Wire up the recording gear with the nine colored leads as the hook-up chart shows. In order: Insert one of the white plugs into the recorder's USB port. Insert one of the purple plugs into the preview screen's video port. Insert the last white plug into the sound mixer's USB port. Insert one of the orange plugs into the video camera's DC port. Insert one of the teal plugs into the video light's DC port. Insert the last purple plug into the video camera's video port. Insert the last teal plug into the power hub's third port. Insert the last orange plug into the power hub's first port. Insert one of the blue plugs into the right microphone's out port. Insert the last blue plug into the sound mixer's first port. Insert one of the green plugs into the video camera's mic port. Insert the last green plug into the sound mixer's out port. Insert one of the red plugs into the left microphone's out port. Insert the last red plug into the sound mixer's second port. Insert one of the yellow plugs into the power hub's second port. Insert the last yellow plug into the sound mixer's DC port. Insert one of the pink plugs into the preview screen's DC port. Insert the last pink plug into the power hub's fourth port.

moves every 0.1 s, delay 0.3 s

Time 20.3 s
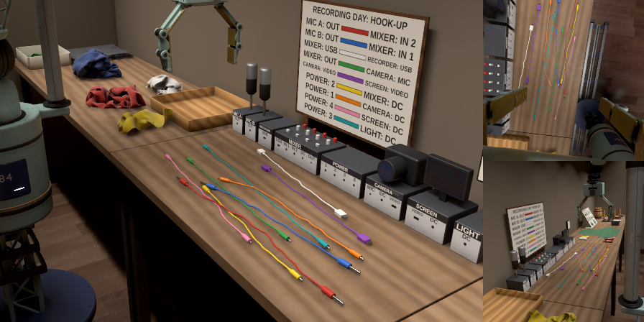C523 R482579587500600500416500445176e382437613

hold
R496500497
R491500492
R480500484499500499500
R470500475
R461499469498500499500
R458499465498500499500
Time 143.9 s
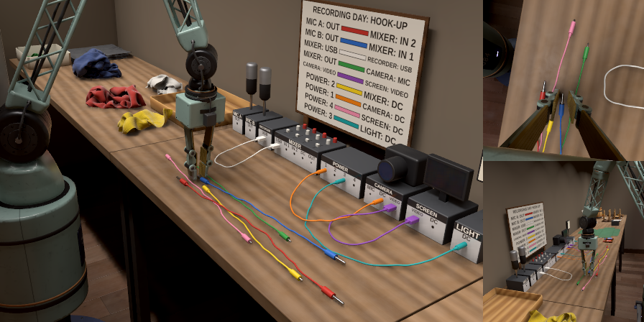C523 R477663610494599509580500560024e435471589

R504501495
hold
R500500500
hold
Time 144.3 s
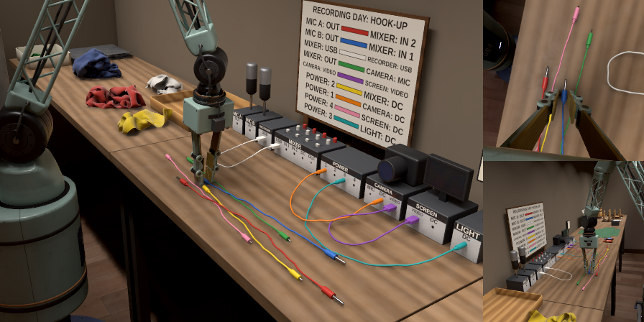C523 R482663603492599509579500561024e439473585

hold
hold
R500501500500499500486
hold
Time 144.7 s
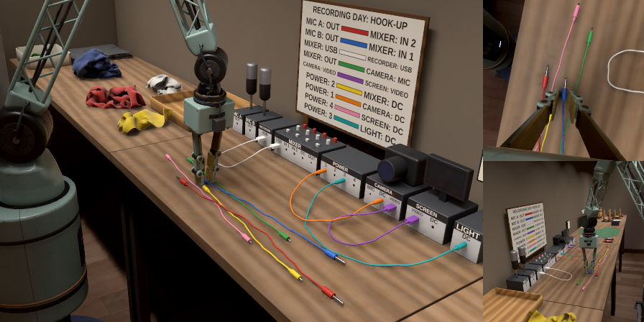C523 R482663602493599509579500561024e439473585

R500501500500500500500
hold
hold
R500500500500500500496
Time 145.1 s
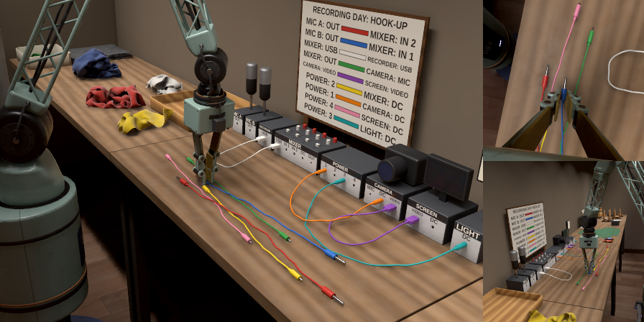C523 R482664602493599508579500562013e439473585

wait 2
R500491500500502500490
R500482501500505500500
R500472504500511500500
R502471510500515500500
R503475520500518500500
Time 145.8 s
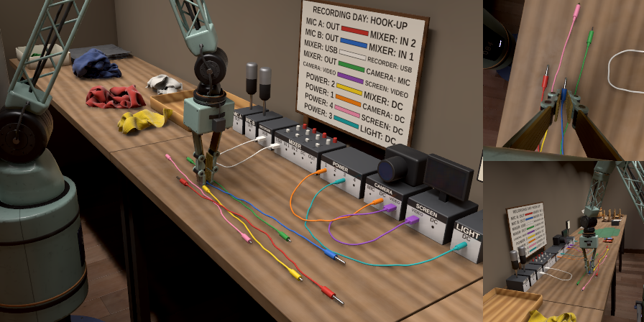C523 R482663602493599508580500561013e438472585

R505483530500519500500
R506491536501519501500
R506495537501518501500
R506499538502519500500
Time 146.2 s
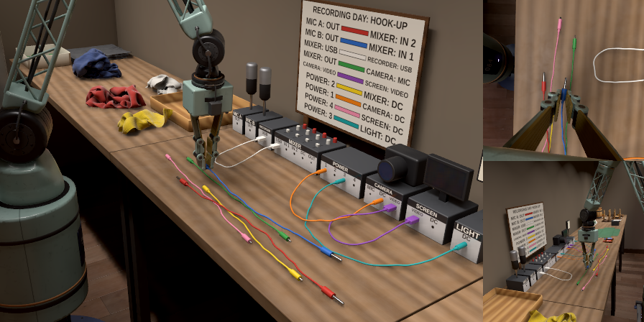C523 R482651606496599509590500544013e426467584

R506500538502519500500
R506501538502519499500
R506502538502519500500
R505502538502519500500
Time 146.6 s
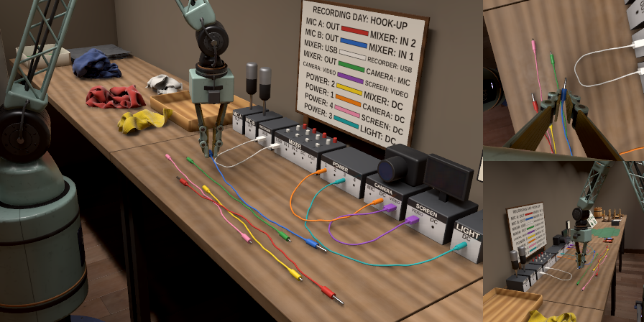C523 R485649621497600509598501518013e425467591

R506502538502519499500
R506501538502519499500
R506502538502519499500
R506502538502518500500
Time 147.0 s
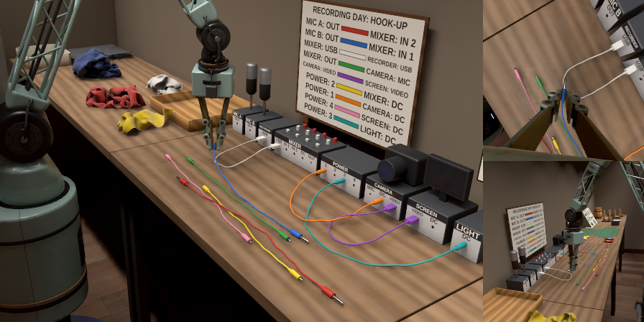C523 R487649637500600509599501490013e426469599

R506502538502518500500
R506502538502519500500
R506502537501519500500
R508503537501519500500
